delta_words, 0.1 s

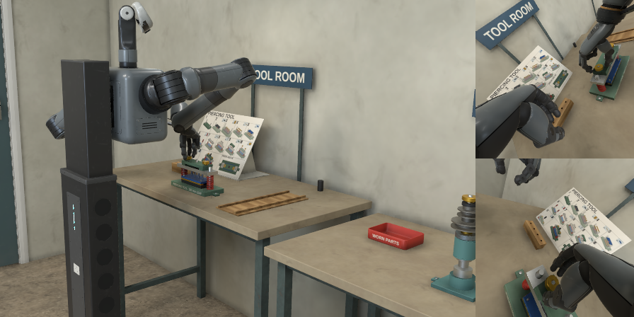R -203 458 2280, 0 100 1, 36 -1 93, 40, tips 17 19 124, 26 75 124, 6 75 124, -13 40 66. L -371 377 2446, 0 100 0, -98 0 -21, 18, tips 17 -29 124, 25 -64 125, 6 -64 125, -13 -40 67. Base. Camera 1393, 0 20 98, 100 -1 0

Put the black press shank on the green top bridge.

R right 1 up 13 close 1t500500500i500501500m500500500r500500500 L right 0 close 1t500501500i500500500m500500500r500500500 B500500500
